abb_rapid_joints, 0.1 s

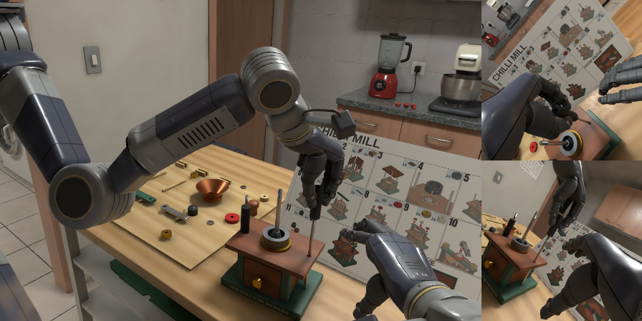R joints 37 51 -50 46 115 -81 -85, 580 -141 1034, 5 66 -75, 26 72 64, 96, tips 15 -12 123, 21 106 124, 4 106 125, -13 107 122, -28 104 102. L joints -51 55 27 73 -49 -91 33, 571 -32 1101, 1 0 -100, -94 -34 -1, 9, tips 15 -33 124, 24 -56 125, 6 -57 125, -10 -43 56, -22 -42 51. Torso joints 702. Base. Camera 269 -473 1392, 31 86 -40, 94 -33 3
T_ROB_R: MoveAbsJ [36.8,50.9,-50.3,46.3,114.9,-80.5,-84.9], vmax, fine, tool0;
T_ROB_R: g_MoveTo 96.0;
T_ROB_R: Set_thumb [14.9,-12.0,123.1];
T_ROB_R: Set_index [21.1,105.7,124.2];
T_ROB_R: Set_middle [3.9,106.3,125.3];
T_ROB_R: Set_ring [-12.5,106.7,121.6];
T_ROB_R: Set_little [-28.1,104.4,102.2];
T_ROB_L: MoveAbsJ [-51.2,54.6,27.1,73.2,-49.1,-91.0,33.5], vmax, fine, tool0;
T_ROB_L: g_MoveTo 8.9;
T_ROB_L: Set_thumb [15.3,-32.9,124.3];
T_ROB_L: Set_index [24.1,-56.2,125.0];
T_ROB_L: Set_middle [5.9,-57.5,125.0];
T_ROB_L: Set_ring [-10.1,-42.5,56.1];
T_ROB_L: Set_little [-22.0,-42.0,50.6];
Set_torso [702.4];
Set_base [0.0,0.0,0.0];

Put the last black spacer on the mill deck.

T_ROB_L: MoveAbsJ [-51.2,54.0,27.3,73.2,-48.9,-90.6,33.8], vmax, fine, tool0;
T_ROB_L: g_MoveTo 0.0;
T_ROB_L: Set_thumb [16.2,-42.2,121.5];
T_ROB_L: Set_index [23.1,-52.0,123.5];
T_ROB_L: Set_middle [5.8,-52.4,122.9];
T_ROB_L: Set_ring [-10.6,-42.0,56.7];
T_ROB_L: Set_little [-21.5,-41.7,50.8];
